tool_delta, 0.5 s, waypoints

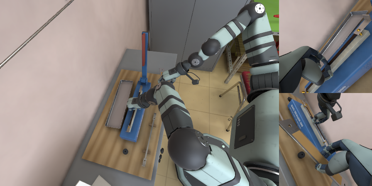R 88 598 436, -18 98 4, -98 -17 -8, 25, tips 12 20 104, 19 58 105, 5 58 105, -8 36 47. L -80 640 327, -4 100 1, 96 4 -27, 0, tips 15 -32 90, 16 -47 92, 5 -37 55, -8 -35 49. Base. Camera 734, -7 83 55, 100 9 0

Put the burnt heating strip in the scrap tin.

R499499500500500500485t501519494i500491498m499491497r500499501 L500500487500500500500t501497498i501504498m500500500r500501500 B500500500
